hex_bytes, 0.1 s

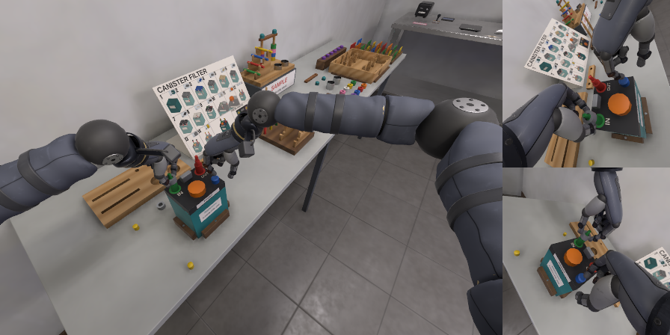R -78 429 397, 0 100 -1, -98 0 18, 17, tips 15 24 124, 15 70 125, 7 43 74, -10 40 66, -22 39 60. L -208 420 374, 0 100 -1, -16 -1 -99, 10, tips 15 -29 124, 15 -64 126, 6 -44 67, -9 -40 59, -21 -39 54. Base. Head -6 46. Camera 622, 0 72 70, 100 0 0

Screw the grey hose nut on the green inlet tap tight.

800800800800800800D128008008008008008008008008008008008008008008008008008007FF7FEA4AFFF8008008008008008008008008008008008007FC7F67F2800800800800800
